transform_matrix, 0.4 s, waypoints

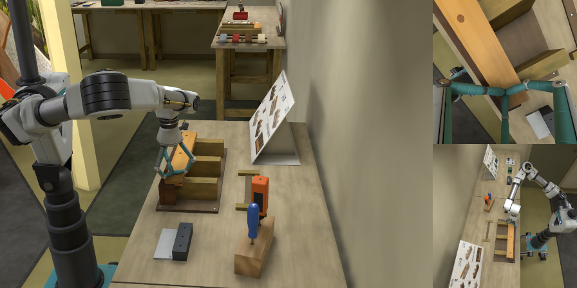R 430 -53 79, 0 0 -100, 47 -88 0, 3, tips 0 -7 166, 7 4 166, -7 4 166. Base. Camera 639 -1232 815, -5 89 -45, 100 4 -2
matrix: 0.881 0.473 0.003 0.430 0.473 -0.881 0.000 -0.053 0.003 0.002 -1.000 0.079; gripper: 0.003; thumb: 0.000 -0.007 0.166; index: 0.007 0.004 0.166; middle: -0.007 0.004 0.166
base: 0.000 0.000 0.000

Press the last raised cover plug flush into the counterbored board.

matrix: 0.881 0.474 -0.001 0.429 0.474 -0.881 -0.003 -0.054 -0.003 0.002 -1.000 0.062; gripper: 0.000; thumb: 0.000 0.000 0.162; index: -0.002 -0.001 0.161; middle: 0.002 -0.001 0.161
